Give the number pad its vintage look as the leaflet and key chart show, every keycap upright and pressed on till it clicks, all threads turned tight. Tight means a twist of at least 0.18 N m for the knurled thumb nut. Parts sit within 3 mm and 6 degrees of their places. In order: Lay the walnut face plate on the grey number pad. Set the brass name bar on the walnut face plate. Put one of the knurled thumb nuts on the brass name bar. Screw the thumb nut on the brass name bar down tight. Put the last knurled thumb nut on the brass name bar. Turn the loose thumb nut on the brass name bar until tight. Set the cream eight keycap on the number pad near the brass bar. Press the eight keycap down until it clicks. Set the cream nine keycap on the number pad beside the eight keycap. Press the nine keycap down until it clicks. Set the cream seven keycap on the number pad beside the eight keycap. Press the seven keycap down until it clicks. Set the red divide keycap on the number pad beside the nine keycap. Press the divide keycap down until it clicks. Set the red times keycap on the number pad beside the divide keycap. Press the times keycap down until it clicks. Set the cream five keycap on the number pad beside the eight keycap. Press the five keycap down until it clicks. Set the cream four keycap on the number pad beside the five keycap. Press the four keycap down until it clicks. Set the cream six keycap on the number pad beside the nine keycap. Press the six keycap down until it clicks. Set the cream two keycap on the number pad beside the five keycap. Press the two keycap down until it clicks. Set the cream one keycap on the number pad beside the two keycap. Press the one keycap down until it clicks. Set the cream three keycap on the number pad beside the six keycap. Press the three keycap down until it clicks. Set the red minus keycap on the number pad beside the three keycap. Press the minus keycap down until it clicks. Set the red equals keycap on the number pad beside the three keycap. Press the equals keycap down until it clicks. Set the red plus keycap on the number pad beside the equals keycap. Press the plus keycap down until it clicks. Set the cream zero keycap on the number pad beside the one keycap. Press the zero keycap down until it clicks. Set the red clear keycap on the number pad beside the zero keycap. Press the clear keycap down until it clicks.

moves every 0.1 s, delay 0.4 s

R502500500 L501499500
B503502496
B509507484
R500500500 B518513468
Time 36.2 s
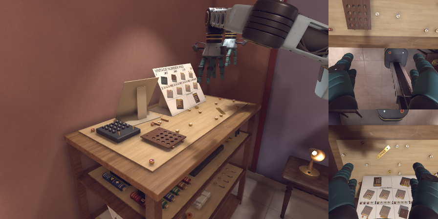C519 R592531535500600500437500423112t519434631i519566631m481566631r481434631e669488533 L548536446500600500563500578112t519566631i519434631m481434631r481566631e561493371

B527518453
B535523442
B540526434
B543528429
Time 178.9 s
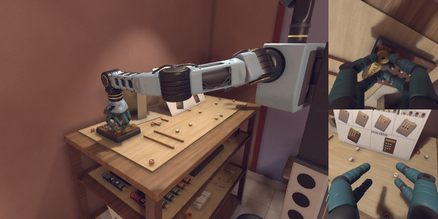C519 R599570556424561525531500595048t519468631i519532631m481532631r481469631e715521532 L453590446505599513407500536019t518517630i519482631m481495626r481506626e510531390

L504498489500573500500
L501499489500573500500t500481493i500529486m500514492
L499499489500573500500
L497499490500573500500
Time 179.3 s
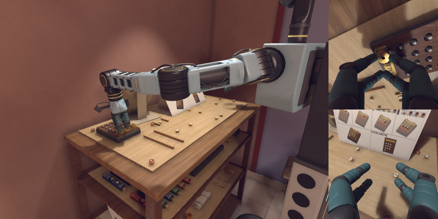C519 R599570556424561525531500595048t519468631i519532631m481532631r481469631e715521532 L455590444512599506454500589019t518517630i519482631m481495626r481506626e509531393

L496499491500573500500t500482493i500528487m500513493r500487493
L494499492500572500500t500483493i500526487m500512493r500488493
L493499494500572500500t500484494i500526488m500511494r500489494
L492499496499573500500i500525489m500510495r500490495
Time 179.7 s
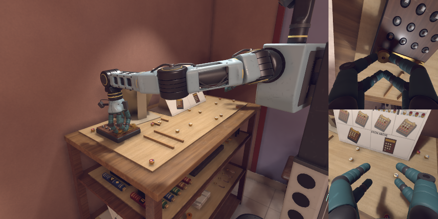C519 R599570556424561525531500595048t519468631i519532631m481532631r481469631e715521532 L455590441513599495533500594019t518518630i519483631m481495626r481506627e508530395

L491499497499572500500t500485494
L492499499500564500500i501524489
L494499500500553500500
L496499500500535500500t499486495m500509496r500491496
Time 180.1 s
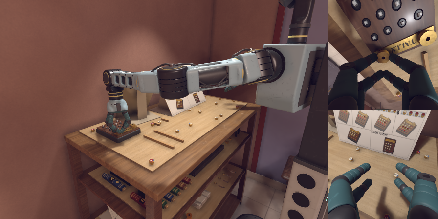C519 R599570556424561525531500595048t519468631i519532631m481532631r481469631e715521532 L453590438504599487595500530019t519518630i519482631m481495627r481506627e508530395

Li501523490
Li501523490
Li501523490
hold
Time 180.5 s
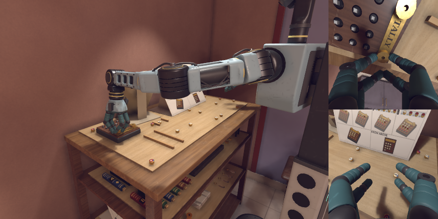C519 R599570556424561525531500595048t519468631i519532631m481532631r481469631e715521532 L450590438495599487592500462019t519517630i519482631m481495627r481506627e509530393

Lt500487495i501522490m500508496r500492496
L501499499500502500500t500493498i501512496m500504498r500496498
L500499499500507500500t500499500i500500501m500501500r500499500
L500499499500510500500t500502500i500498500m500498500r500502500
L500499499501509500500t500504500i500496500m500496500r500504500
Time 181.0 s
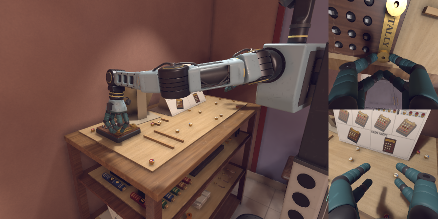C519 R599570556424561525531500595048t519468631i519532631m481532631r481469631e715521532 L449590438493599487588500452019t518517630i519482631m481495627r481506627e509530393

L500500499501502500500
L502499499500491500500t500502500
L504499499500473500500i500500499m500493501r500506501
L507499498500454500500m500491502r500508502
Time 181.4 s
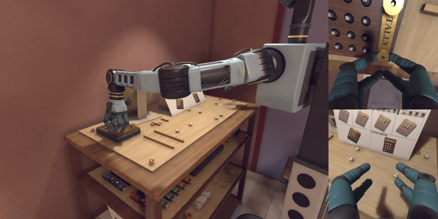C519 R599570556424561525531500595048t519468631i519532631m481532631r481469631e715521532 L449590438492599488585500447022t519518631i519480632m481493628r481507628e509529392

L510499499500439500500i500501500m500490503r500509503
L511499499500431500500r500507502
L511499501500428500500m500495502r500505502
L511499503500427500500m500497501
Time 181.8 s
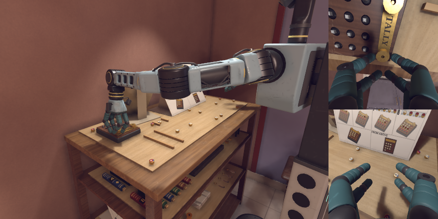C519 R599570556424561525531500595048t519468631i519532631m481532631r481469631e715521532 L449590438493599487588500453028t519521631i519477631m481490628r481511627e509530393

L510499504500426500500r500502501
L509499506500426500500
L507499507499426500500e500498501
L505500509499427500500m500499500r500501500
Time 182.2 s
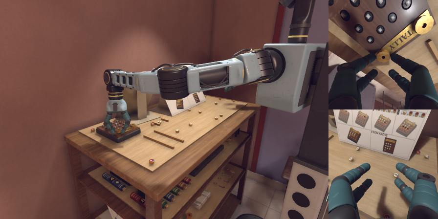C519 R599570556424561525531500595048t519468631i519532631m481532631r481469631e715521532 L452590438503599487597500523027t519521631i519478631m481480630r481520630e508531395

L503499509500427500500
L501499510500427501500
L499499509500426500500
L497499509500426500500
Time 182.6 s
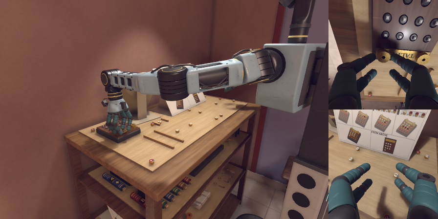C519 R599570556424561525531500595048t519468631i519532631m481532631r481469631e715521532 L455590440512599494548500587027t519521631i519478631m481479631r481521631e508531396

L495499507500426500500
L494499506500427500500
L493499505500427500500
L492499503500426500500
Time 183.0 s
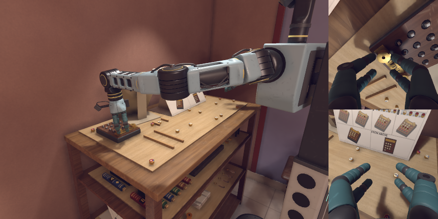C519 R599570556424561525531500595048t519468631i519532631m481532631r481469631e715521532 L455590444513599504468500595027t519522631i519478631m481478631r481522631e509531394

L491499500500426501500
L491499498500426501500
L491499496501427501500
L492499495501427501500
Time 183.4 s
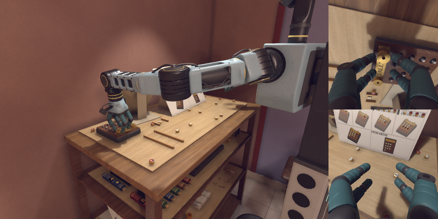C519 R599570556424561525531500595048t519468631i519532631m481532631r481469631e715521532 L453590446506599512409500541027t519522631i519478631m481478631r481522631e509530391

L494499493501427500500
L495499492500426500500
L497499491500426500500
L499499490500426501500
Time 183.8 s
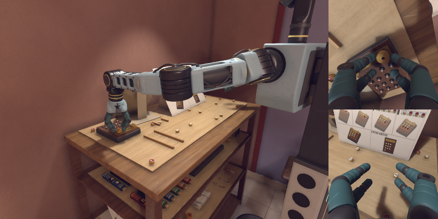C519 R599570556424561525531500595048t519468631i519532631m481532631r481469631e715521532 L450590446494599512409500460027t519522631i519478631m481478631r481522631e510530389

L501499490500431501500
L502499491500440501500e498499506
L502499493500456500500
L502499496500474500500
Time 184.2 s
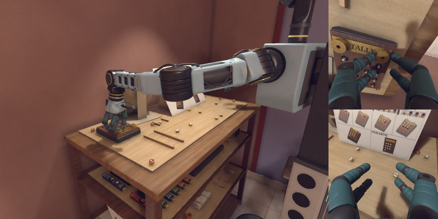C519 R599570556424561525531500595048t519468631i519532631m481532631r481469631e715521532 L447590443487599504468500405027t519522631i519478631m481478631r481522631e510530389

hold
hold
hold
hold
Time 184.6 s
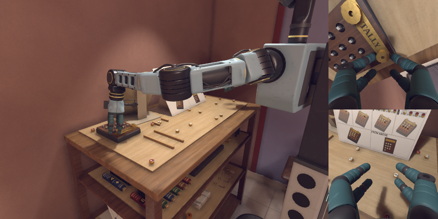C519 R599570556424561525531500595048t519468631i519532631m481532631r481469631e715521532 L447590440487599495537500407027t519522631i519478631m481478631r481522631e510530390

L501499501501505501500t500496500i500506499m500504500r500495500
L500499502501512501500
L500499504501531500500i500506500m500504500
L499500506500550500500t500501500i500499500m500504500r500496500
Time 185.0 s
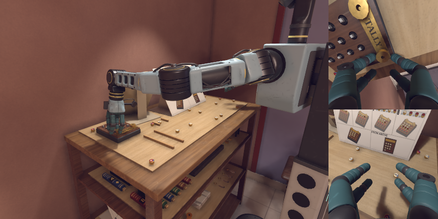C519 R599570556424561525531500595048t519468631i519532631m481532631r481469631e715521532 L447590440488599493546500411027t519522631i519478631m481478631r481522631e509530391

L500500508500564500500t500492497i500513495m500511496r500489496
L502499509500570501500t500483493i500526488m500523489r500477489
L504499509500572501500t500477489i500535480m500530482r500470482
L506499508500573501500t500479490i500534481m500523486r500477486
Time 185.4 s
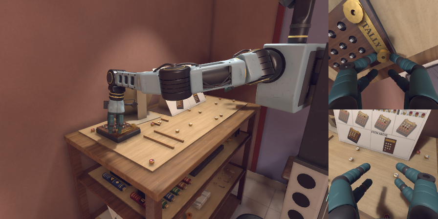C519 R599570556424561525531500595048t519468631i519532631m481532631r481469631e715521532 L447590441487599497528501404022t519519631i519481632m481482631r481518631e510530390

L508499507500573500500t500478491m500519490r500481489
L509498506500573500500t500479491i500534481
L511498504500573500500m500518489
L511499502500573501500i500533482m500518489r500482489
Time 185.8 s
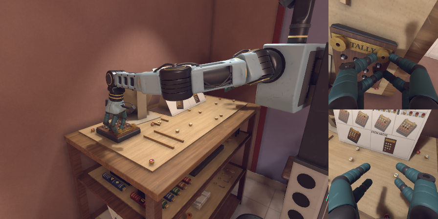C519 R599570556424561525531500595048t519468631i519532631m481532631r481469631e715521532 L447590444487599507452500412019t519517630i519482631m481494626r481505626e510530388

L512499499500573501500t500480492i500532483m500517490r500483490
L511499497500573501500t500481492i500531484m500516491r500484491
L511499495500573501500t500482493i500530485m500515492
L510499493500573500500m500514492r500485492
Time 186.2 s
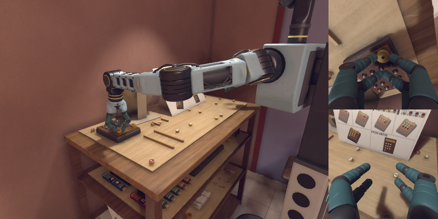C519 R599570556424561525531500595048t519468631i519532631m481532631r481469631e715521532 L450590447497599514403500475019t519517630i519482631m481495626r481505626e510530389

L508499492500573500500t500482493i500529486r500486492
L506499490499573500500t500482493i500528486m500513492
L504499490500573501500i500528487m500513493r500487493e497499511
L503499489500573501500t500483493i500527487m500512493e497498509
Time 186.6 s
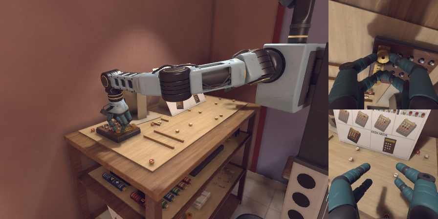C519 R599570556424561525531500595048t519468631i519532631m481532631r481469631e715521532 L454590446507599512416499554019t519518630i519482631m481494627r481505627e510531391

L500499489500573500500e499497507
L498499489499573500500
L496499490500573500500
L494499491500573501500
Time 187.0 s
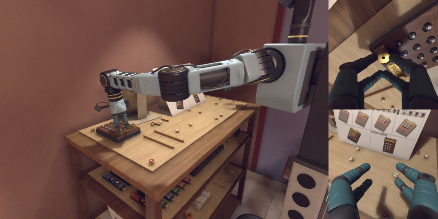C519 R599570556424561525531500595048t519468631i519532631m481532631r481469631e715521532 L456590443513599503483499598019t519518630i519482631m481494627r481505627e509531394

L493499493500573501500
L492499494500573501500
L491499496499573500500
L491499498499572500500
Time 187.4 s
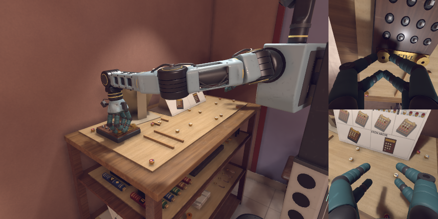C519 R599570556424561525531500595048t519468631i519532631m481532631r481469631e715521532 L455590440511599492560500580019t519518630i519482631m481494627r481505627e508531396

L492499500500564500500
L493499501500553500500
L496499501500534500500
L499499500500518500500
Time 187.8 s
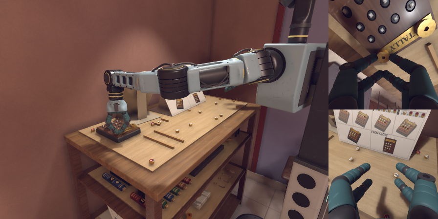C519 R599570556424561525531500595048t519468631i519532631m481532631r481469631e715521532 L452590438501599486600500510019t519518630i519482631m481494627r481505627e508530394

L500499500
hold
hold
hold
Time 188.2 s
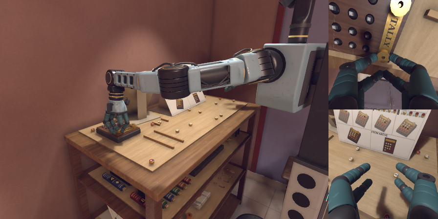C519 R599570556424561525531500595048t519468631i519532631m481532631r481469631e715521532 L449590438494599488590500455019t519518630i519482631m481494627r481505627e509530393

L500499500500505500500t500492497i500514495m500506497r500494497
L500499500500510500500t500501500i500501500m500499500r500499500
L500499500500511500500t500502500i500498500m500498500r500502500
Lt500503500i500496500m500497500r500504500
L502499499500496500500r500503500
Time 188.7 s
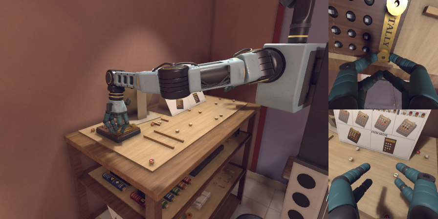C519 R599570556424561525531500595048t519468631i519532631m481532631r481469631e715521532 L449590438493599488588500452019t519518630i519482631m481494627r481505627e509530393

L503499499500483500500
L506499498500463500500t500499500i500500499m500494501r500506501
L508499498500446500500t500499501i500500499m500491503r500509503
L510499498500434500500t500500501i500500501m500490503r500510503
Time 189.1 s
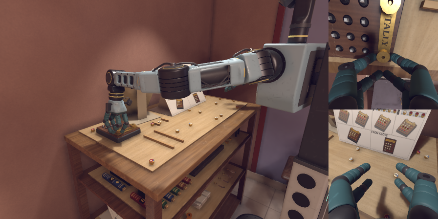C519 R599570556424561525531500595048t519468631i519532631m481532631r481469631e715521532 L449590438492599489583500444026t519521630i519479631m481491627r481508627e509529392

L511499500500429500500i500500501m500492503r500508503
L511499502500427500500
L511499504500427500500m500497501r500503501
L509499505500427500500
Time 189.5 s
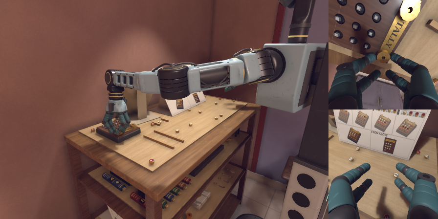C519 R599570556424561525531500595048t519468631i519532631m481532631r481469631e715521532 L450590438498599487599500483026t519521631i519478630m481486629r481514629e509530394

L508499507500427500500r500502500
L506500508500427500500m500499500e500497499
L504499509500426500500e501499497
L502499509500426500500e500497496
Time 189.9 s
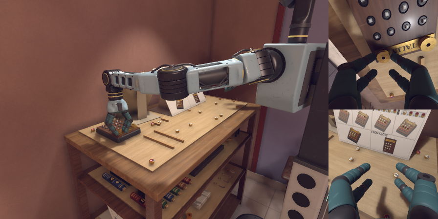C519 R599570556424561525531500595048t519468631i519532631m481532631r481469631e715521532 L453590439507599489586500552027t519522631i519478631m481480631r481520631e508531396

L500499509500426500500e501501495
L498499509500427500500e502499493
L496499508501427500500
L494499507501427500500
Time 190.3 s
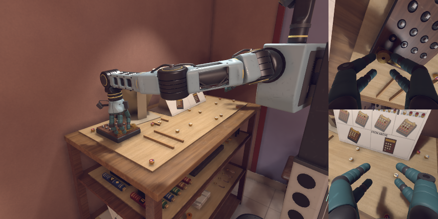C519 R599570556424561525531500595048t519468631i519532631m481532631r481469631e715521532 L455590442513599499509500600027t519522631i519478631m481479631r481522631e508531395

L493499506501426500500
L492499504501426499500
L492499501501426500500
L492499499501427500500
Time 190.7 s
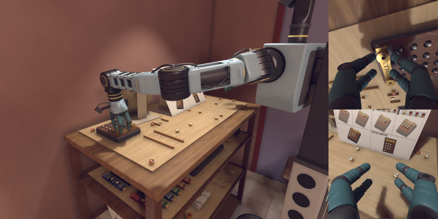C519 R599570556424561525531500595048t519468631i519532631m481532631r481469631e715521532 L454590445510599509433499574027t519522631i519478631m481479631r481522631e509530393

L492499497500427500500
L492499496501426500500
L492499494501426500500
L494499492501426500500
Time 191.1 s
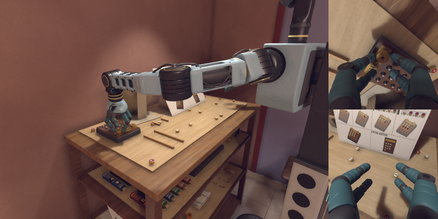C519 R599570556424561525531500595048t519468631i519532631m481532631r481469631e715521532 L452590447501599514401500511027t519522631i519478631m481478631r481522631e510530390

L496499491500426500500
L498499490500427500500
L500499490500428500500
L501499491501436500500
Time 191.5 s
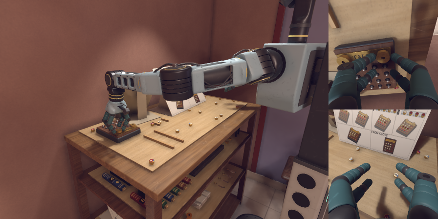C519 R599570556424561525531500595048t519468631i519532631m481532631r481469631e715521532 L448590445489599510432500426027t519522631i519478631m481478631r481522631e510530388

L502499492501447500500
L502499495500465500500
hold
hold
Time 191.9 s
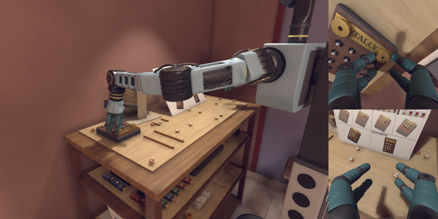C519 R599570556424561525531500595048t519468631i519532631m481532631r481469631e715521532 L447590442486599499508500400027t519522631i519478632m481478631r481522631e510530389

hold
hold
hold
L501500499500504500500t500494499i500506499m500504500r500495500
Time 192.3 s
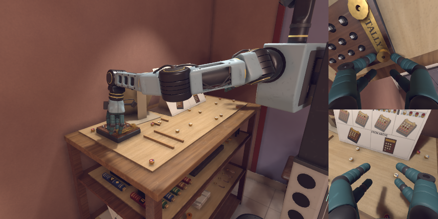C519 R599570556424561525531500595048t519468631i519532631m481532631r481469631e715521532 L447590440487599494545500411027t519522631i519478632m481478631r481522631e510531391

L501500500500512500500t500494499
L501500503500531500500t500495500m500504500
L501499506500550500500t500499500i500502499m500500501r500499500
L501499508500564500500t500492497i500515495m500512496r500488496
L502499509500570500500t500483493i500528488m500524489r500476489
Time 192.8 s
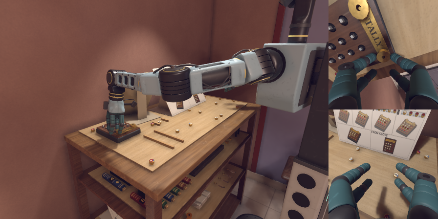C519 R599570556424561525531500595048t519468631i519532631m481532631r481469631e715521532 L447590440487599494545500411026t519521631i519479631m481479631r481521631e510531391

L504499509500572501500t500480490i500533483m500529484r500472484e500497497
L506499508500572501500t500482491i500530484m500519489r500481489e500497498
L508499507500573500500t499482492i500529486m500513493r500487493e500497500
L509498506500573500500t499484494i500527488m500512495r500489495
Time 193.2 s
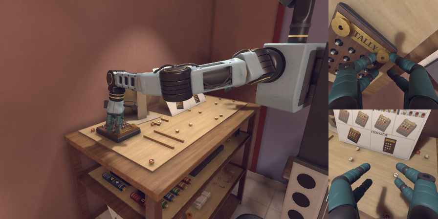C519 R599570556424561525531500595048t519468631i519532631m481532631r481469631e715521532 L447590442486599501491500400020t519517631i519481631m481486630r481513630e510530389

L511498504500573500500m500512494r500488494
L511499502500573500500
L512499500500573500500i500526488m500511494r500489494
L511499498500573500500t500484494i500524489m500509495r500490495
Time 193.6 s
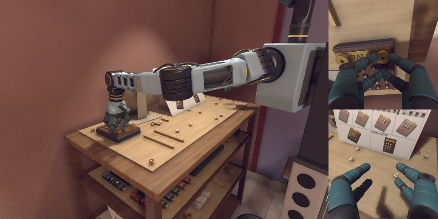C519 R599570556424561525531500595048t519468631i519532631m481532631r481469631e715521532 L449591446491599511421500439019t519517630i519482631m481494626r481505626e510529388

L511498495500573500500t501485495i500523490m500508496r500491496
L510499494500573500500i500522491r500492496
L509499492500573500500t500486495m500507496
L507499490500573500500i500520492m500506497r500493497
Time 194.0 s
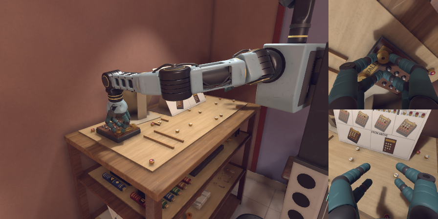C519 R599570556424561525531500595048t519468631i519532631m481532631r481469631e715521532 L452591446502599514401500516019t518517631i519482631m481494627r481505627e510530390

L505499489500573500500t500487495r500494497
L503499489500573500500t500487496i500519493m500505498r500495498
L501499489500573500500i500518493
L499499489500573500500
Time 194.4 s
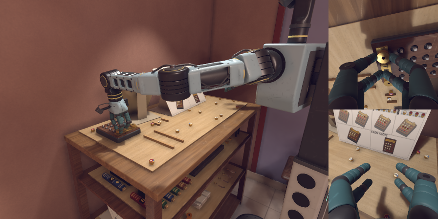C519 R599570556424561525531500595048t519468631i519532631m481532631r481469631e715521532 L455591445511599508445500583019t519518631i519482631m481494627r481506627e509531393

L497499490500572500500
L495499491500572500500t500488496i500517494m500503498r500496498
L494499492500573500500t500489496i500516494m500503499r500497499
L492499493500573500500i500515494m500502499r500498499
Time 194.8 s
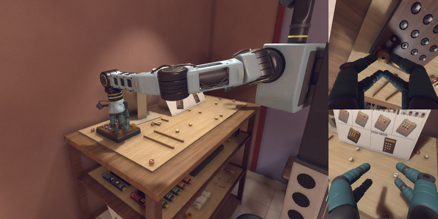C519 R599570556424561525531500595048t519468631i519532631m481532631r481469631e715521532 L456591441513599497524500597019t519518631i519482631m481494627r481506627e508531395

L491499496500573500500t500490497i500515495
L491499498500571501500m500502499r500499499
L492499499500564501500
L494499500500553501500
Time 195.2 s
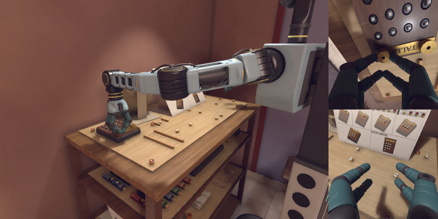C519 R599570556424561525531500595048t519468631i519532631m481532631r481469631e715521532 L453591438507599488587500549020t519518631i519482631m481493627r481506627e508531395

L496499500499535500500i500514495m500501500
Lt499491497r500499500
hold
Lm500501500
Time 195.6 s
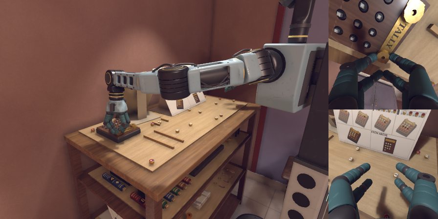C519 R599570556424561525531500595048t519468631i519532631m481532631r481469631e715521532 L451591438497599487598500482020t519518631i519482631m481493627r481507627e509530393

Lt500492497i500514495r500499500
Li500513496m500499500
L500499499501502500500t500496499i500507498m500500499r500499500
L500499499501507500500t499500500i500500499m500501500r500500499
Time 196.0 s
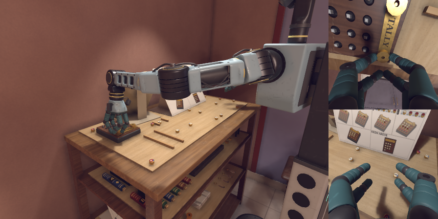C519 R599570556424561525531500595048t519468631i519532631m481532631r481469631e715521532 L449591438493599487588500453020t519518631i519481632m481493628r481507628e509530393

L500500500501510500500t500502500i500498500m500498500r500502500
L500500500500509500500t500504500i500496500m500496500r500505500
L501499500500502500500t500504500i500496500m500495501r500505501
L502497499500491500500m500496500
L505496498500473500500t500501500i500499500m500493502r500507502
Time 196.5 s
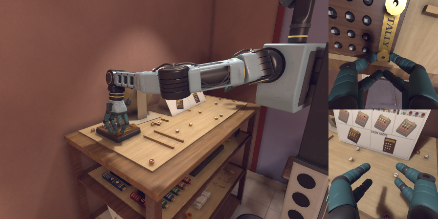C519 R599570556424561525531500595048t519468631i519532631m481532631r481469631e715521532 L449590438493599488587500450021t519518631i519481632m481492628r481507628e509530392

L508496498500454500500i500501500m500492502r500508502e498498507
L510496498500439500500m500492502r500508502
L511497499500431500500r500506502
L511497501500428500500m500496501r500504501
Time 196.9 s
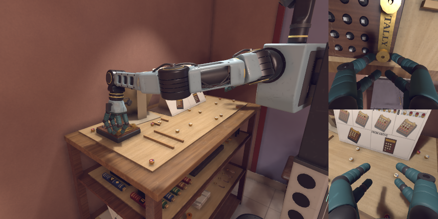C519 R599570556424561525531500595048t519468631i519532631m481532631r481469631e715521532 L449590438492599488584500446030t519522631i519477632m481488628r481511628e509530392

L510497503500426500500
L510497505500426500500
L509498506500426500500r500501500
L507498508500427500500
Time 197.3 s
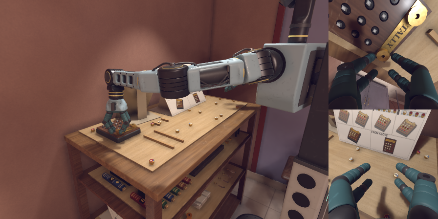C519 R599570556424561525531500595048t519468631i519532631m481532631r481469631e715521532 L451590438499599486600500493029t519523631i519477632m481481630r481518630e508530394

L505497508500427500500
L503497509500427500500
L501497509500426500500
L499497509500426500500
